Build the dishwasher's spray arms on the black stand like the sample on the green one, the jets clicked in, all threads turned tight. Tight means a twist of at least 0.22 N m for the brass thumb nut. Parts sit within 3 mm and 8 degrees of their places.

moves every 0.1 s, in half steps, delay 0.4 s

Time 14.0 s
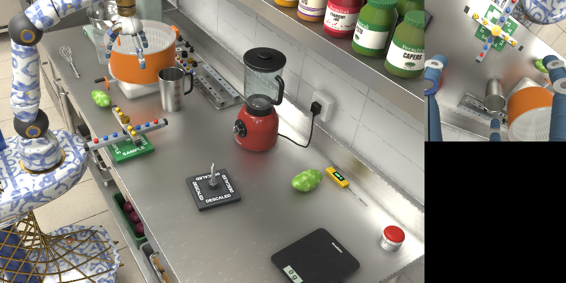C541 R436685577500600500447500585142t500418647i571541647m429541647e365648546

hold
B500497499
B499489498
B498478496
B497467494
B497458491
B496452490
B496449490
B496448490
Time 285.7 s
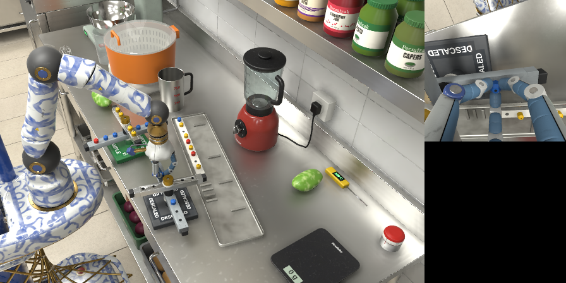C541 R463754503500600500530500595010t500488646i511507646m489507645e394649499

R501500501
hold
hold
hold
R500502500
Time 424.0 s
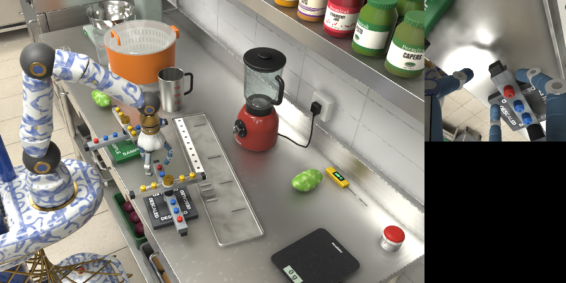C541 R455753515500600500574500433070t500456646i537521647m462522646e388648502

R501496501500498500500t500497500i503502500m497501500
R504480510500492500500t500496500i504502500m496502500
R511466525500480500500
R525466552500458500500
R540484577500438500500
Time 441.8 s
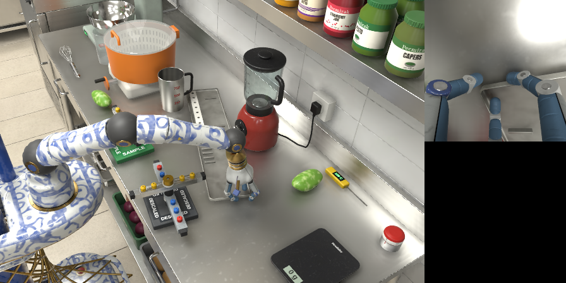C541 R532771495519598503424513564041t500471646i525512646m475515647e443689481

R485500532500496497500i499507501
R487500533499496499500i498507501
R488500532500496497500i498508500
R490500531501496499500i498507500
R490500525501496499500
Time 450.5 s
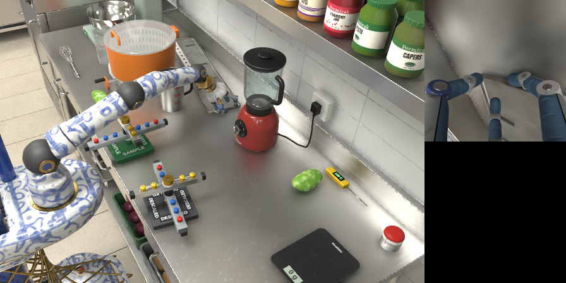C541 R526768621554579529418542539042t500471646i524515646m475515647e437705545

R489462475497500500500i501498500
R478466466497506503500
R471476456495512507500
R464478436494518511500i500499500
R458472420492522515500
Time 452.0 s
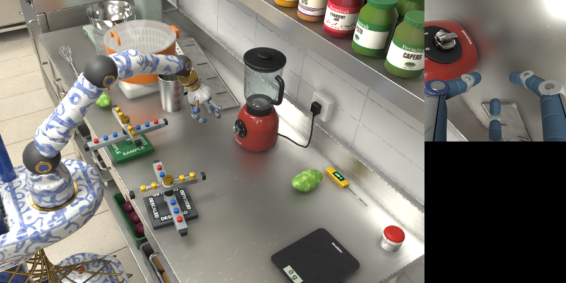C541 R504749575542590507426530561048t500468646i528516647m473516647e421666519

R464466379503518519500
R464470379503518519500
R463474378503518519500
R462478376503520519500
R462482376502520520500
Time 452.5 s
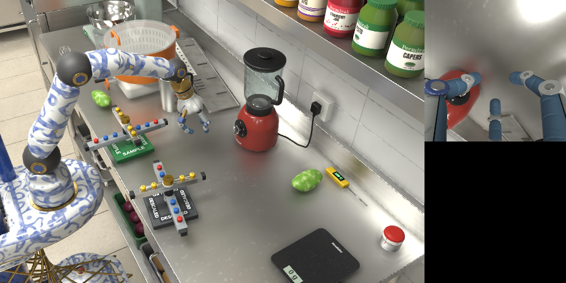C541 R493740545529596504434517573048t500468646i528516647m473516647e408655504

R461488379502520520500
R462492386499518517500
R463496396498518515500
R467502412496516514500
R473506428495514512500
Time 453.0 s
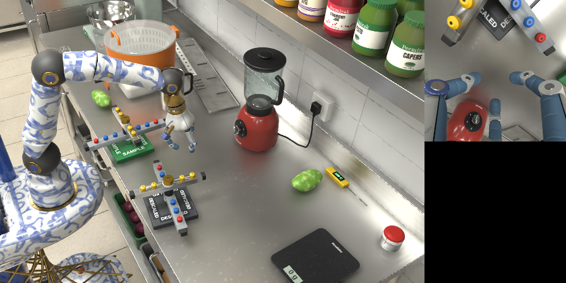C541 R482734513515599503446505584048t500468646i528516647m473516647e396650496

R480506445495510510500
R485504462497506505500
R494502481
R497500494499502501500
hold
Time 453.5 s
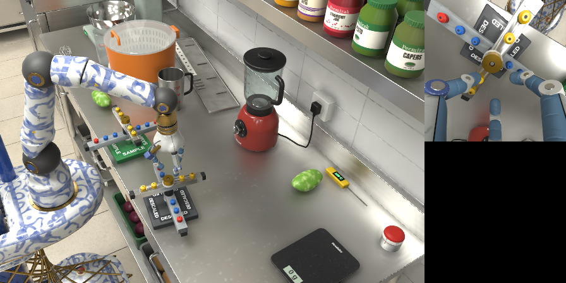C541 R472733489503600501459500591048t500468646i528516647m473516647e392649493

hold
R500516500t500502500i498499500m501499500
R500530503t500504499i494496498m506496498
R501532501t500502500i498499500m501499500
R500524500t500505499i493496498m507496498
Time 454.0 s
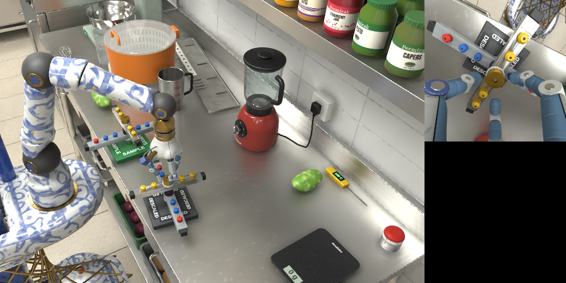C541 R470734484500600500462500592048t500468646i528516647m473516647e392649492

R500516500t500499501i502501501m498501501
R500510500
hold
Rt500499500
hold
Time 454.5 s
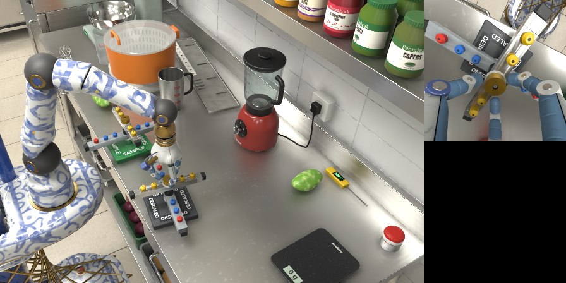C541 R470740484500600500462500592040t500471646i524514646m476514646e394650491

hold
Rt500505500i495497500m505498500
hold
Rt500505500m505497500
Rt500505500i495497500m505497500
Rt500505500i495497500m505497500
Rt500505500i495497500m505497500
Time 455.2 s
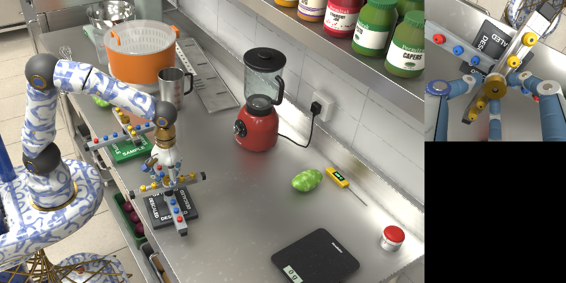C541 R470741484500600500462500592042t500471647i525515647m475514647e395650491

Rt500506498i492495497m508496497
Rt500518491i477486486m523487486
Rt500529483i465479472m535480472
Rt500532479i461478466m538478466
Rt500531480i462478468m538478468
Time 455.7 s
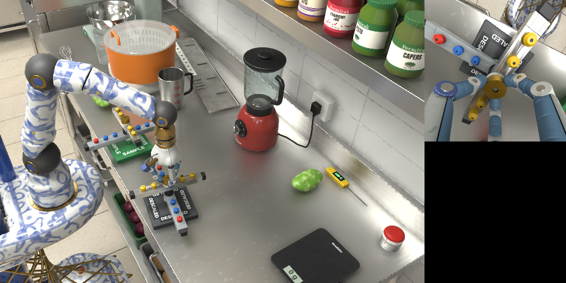C541 R470741484500600500462500592029t500477647i520512648m481511648e395650491

R499496501
R499494501t500530481
R499490501i463479469
R500486500
R500484500
R499480501
R499478501
R499478501
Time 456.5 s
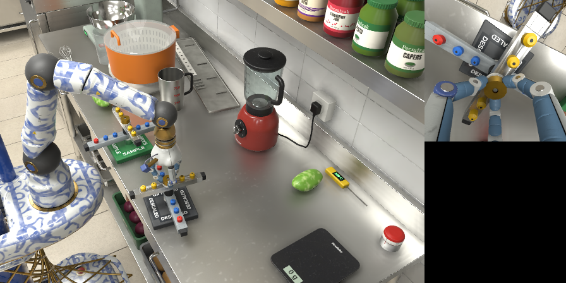C541 R470741484500600500462500592025t500479646i518510646m482510646e394650491

hold
R499478501
hold
hold
R499476501
R499474501
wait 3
R499474501
R499472501
hold
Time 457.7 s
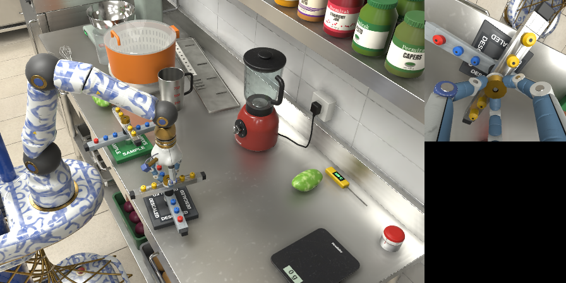C541 R470741484500600500462500592025t500479646i518510647m482510647e394650491

hold
hold
R496482501
R496486501
R496490501
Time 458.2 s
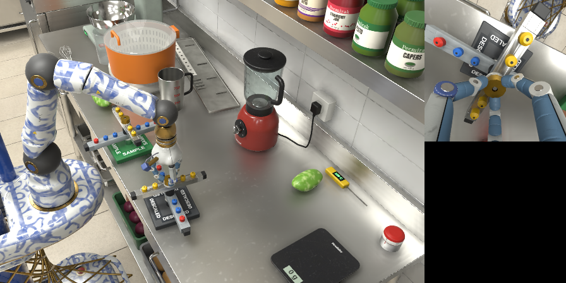C541 R470740484500600500462500592025t500479646i517508646m481510647e394650491

R496494501
R496498501
R496498501
R496498501
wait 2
R500500503t500528483i466482472m537479469
R503502503t500527484i467482474m536480471
Rt500526485i468483475m535480473
Rt500525486i468484477m533481475
Ri469484477
Rt500524487i469484478m532481476
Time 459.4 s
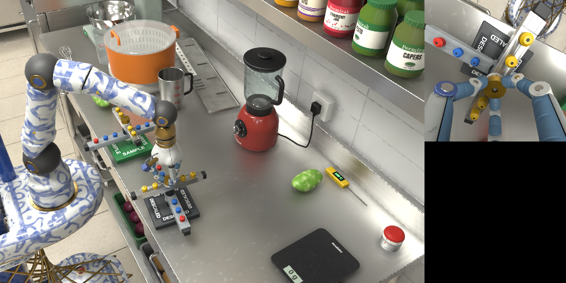C541 R470740484500600500462500592024t500480645i517508646m481510647e395650491

Rm532481477
R500502503500508500500
R500504503500518500500i470485478m531482477
R500502503501524501500
R500502503501524501500
R500502503500524500500t500523487i468487479m529480478
R499502501500524500500i467489479m527478479
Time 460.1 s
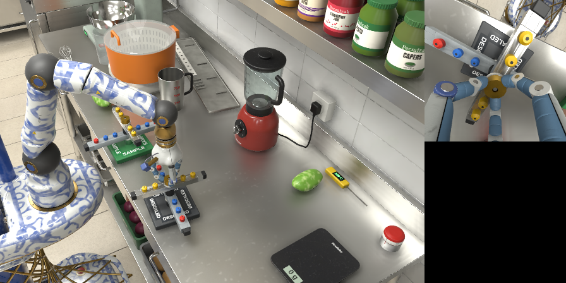C541 R470740484501600500466501594025t500480646i518508646m482511647e395650491

R499502501501526501500
R499502501501526501500
R499502501500526500500i465492479m524476480
R497502503500524500500i464494479m523474480
R497502503500520500500
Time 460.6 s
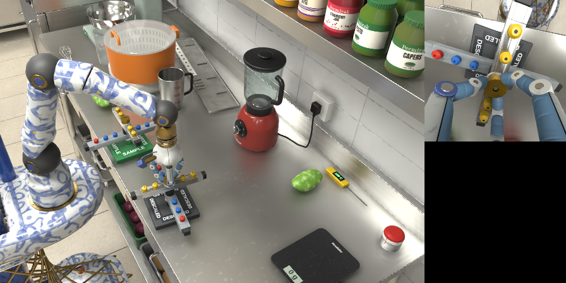C541 R471741484500600500486500599025t500480645i521505646m485514646e395650492

R497502503501514501500t501523488i462497479m521472480
R497502503501512501500t501523488i462498479m520471480
R499502501500510500500t501523488i461499479m519470480
R500500500500498500500t501523487i461500478m519469479
Rt501523488m519468479
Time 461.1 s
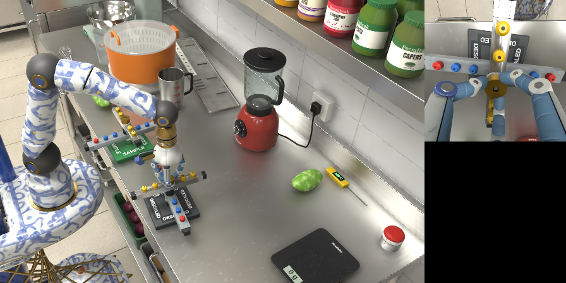C541 R471741484500600500504500600025t500480645i522502645m487515646e395650492

Rt501523488i460501478m519467479
Rt501523488
Rt501523488i460502478m518466478
R500500500500500500500t502523488m518465478
Rt502523487i459503477m518464477
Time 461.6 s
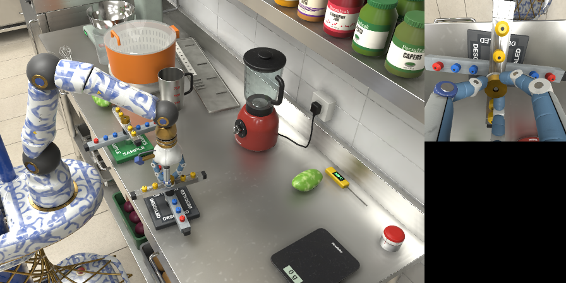C541 R471741484500600500504500600025t500480645i521503645m486515646e395650492

Rt502523487
Rt502523487i459504477m518464477
Rt502521489i461501478m520468478
Rt501510496i481497492m512486492
Rt500499500i500500501m500500501
Rt500499500i501501500m499500500
Rt500498500m497500500
Ri500503499
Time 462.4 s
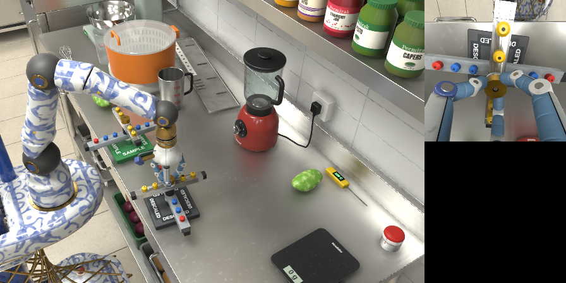C541 R470741484500600500503500600025t500480645i521503645m486515646e395650492

Rt500497500i502503500m496500500
Rt500494500i504507500m491501499
Ri503510501m491499500
Rt500497501i501509501m494499500
Rt500499501i499505501
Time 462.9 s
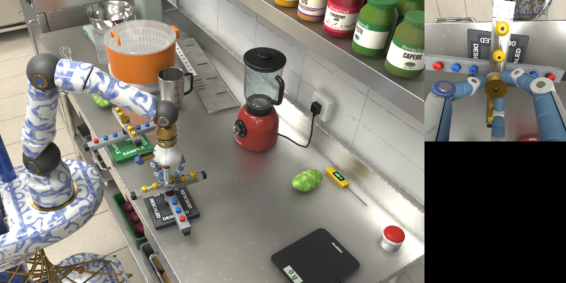C541 R471741484500600500504500600031t500477646i524504646m483517647e395650492

R499482501500502500500m499499500
R496460501500504500500m500499500
R483428502
R466404504
R459400505
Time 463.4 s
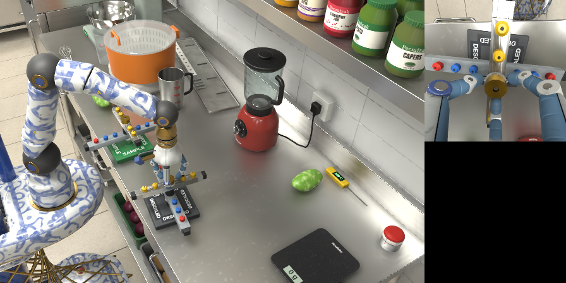C541 R471741484500600500504500600042t500472647i526514647m475516646e395650492

R463416504
R474440501
R483460502
R490478501
hold
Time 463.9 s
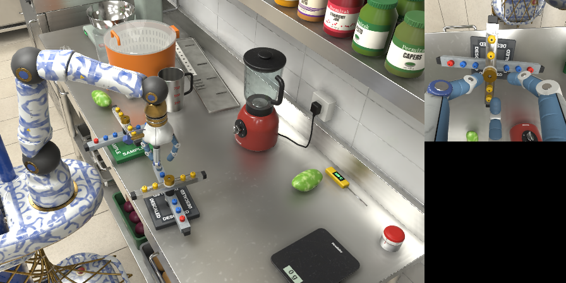C541 R464720485501600500506500600041t500472647i525514647m475515646e385648495

R500498500
hold
hold
hold
hold
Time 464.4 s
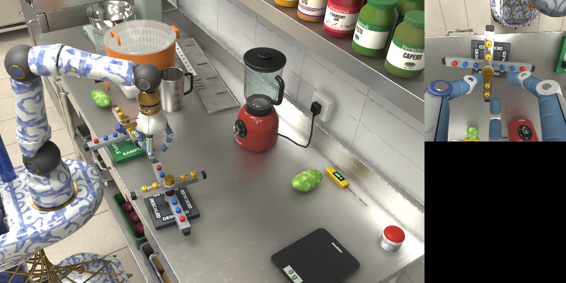C541 R461713485500600500506500600041t500472647i525514647m475515646e381647496

hold
hold
hold
hold
hold
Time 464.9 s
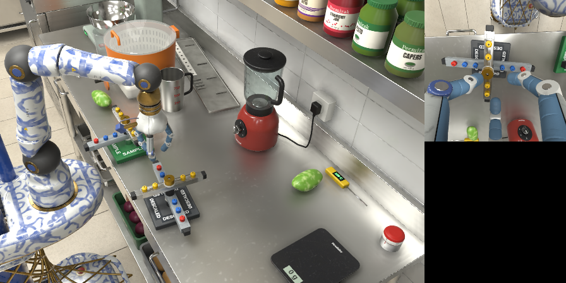C541 R461713485500600500506500600041t500472647i525514647m475515646e381647496

hold
hold
hold
hold
hold
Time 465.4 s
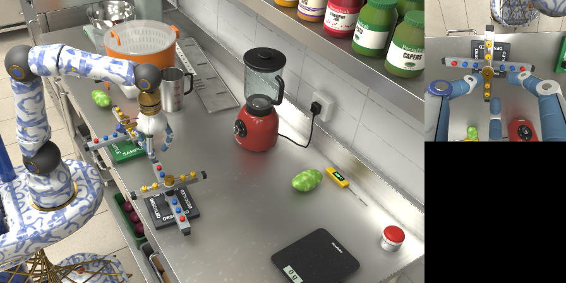C541 R461713485500600500506500600041t500472647i525514647m475515646e381647496

done
